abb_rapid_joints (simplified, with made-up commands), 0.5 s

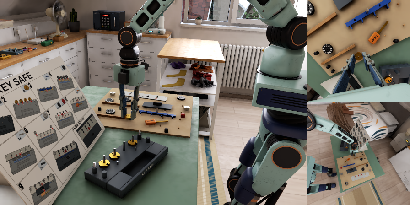R joints -38 49 -19 94 22 40 100, 517 225 57, 1 0 -100, -100 3 -1, 28. Torso joints 438. Base. Camera 120 995 476, 33 -86 -40, -92 -38 5
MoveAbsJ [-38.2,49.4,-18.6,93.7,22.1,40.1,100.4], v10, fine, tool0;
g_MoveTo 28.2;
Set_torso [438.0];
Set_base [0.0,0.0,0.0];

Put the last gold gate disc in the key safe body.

MoveAbsJ [-39.1,42.9,-15.8,93.6,14.9,45.3,87.1], v150, fine, tool0;
g_MoveTo 19.4;
